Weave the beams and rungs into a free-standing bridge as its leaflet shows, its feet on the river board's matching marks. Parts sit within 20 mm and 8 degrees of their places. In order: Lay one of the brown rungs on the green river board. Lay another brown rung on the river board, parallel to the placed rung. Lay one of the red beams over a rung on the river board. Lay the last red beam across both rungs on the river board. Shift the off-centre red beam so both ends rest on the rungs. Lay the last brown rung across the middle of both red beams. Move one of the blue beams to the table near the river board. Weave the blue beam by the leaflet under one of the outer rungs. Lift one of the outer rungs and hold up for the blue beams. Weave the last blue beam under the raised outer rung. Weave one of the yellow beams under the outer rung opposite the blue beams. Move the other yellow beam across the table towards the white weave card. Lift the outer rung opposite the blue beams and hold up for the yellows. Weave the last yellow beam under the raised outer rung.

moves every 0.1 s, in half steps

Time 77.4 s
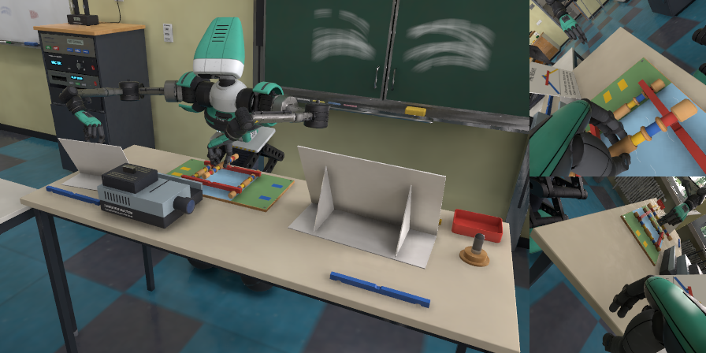C525 R323663683495598481596499473029t515525625i524568626m507568626r490540566l479539559e341626766 L463658624499600500591500458016t515470624i523439626m506438625r490457556l478459551e554619655

L500532504501496498500
L500528504
L501524503500498500500
L502520501
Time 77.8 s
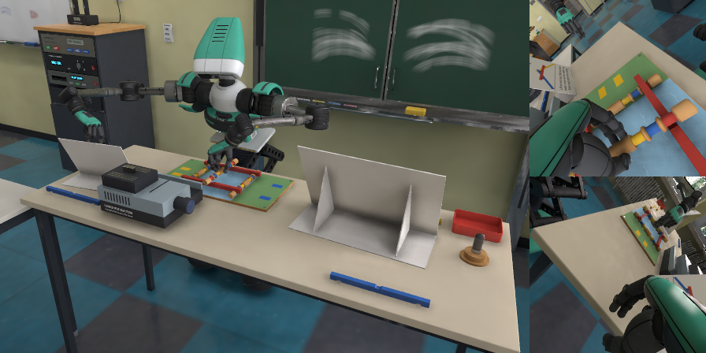C525 R323663683495598481596499473029t515525625i524568626m507568626r490540566l479539559e341626766 L463664625500600500591500459016t515470624i523439626m506438625r490457556l478459551e554620656

L500512500
hold
hold
R494490513 Lt501490497i499505498m500505498
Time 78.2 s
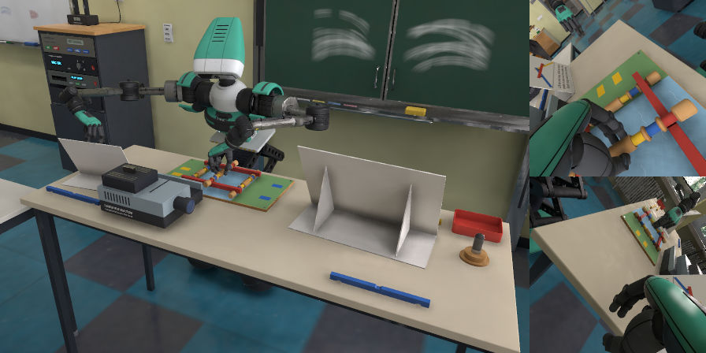C525 R323663683495598481596499473029t515525625i524568626m507568626r490540566l479539559e341626766 L463665625500600500592500460016t515470624i523439626m506438625r490457556l478459551e555621656

R489480528 Lt500499500i500500501m500501500
R478464549 Lt500501500i500499500m500499500
R471456564 Lt500501500i500498500m500498500
R466448573 Lt500502500m500498500
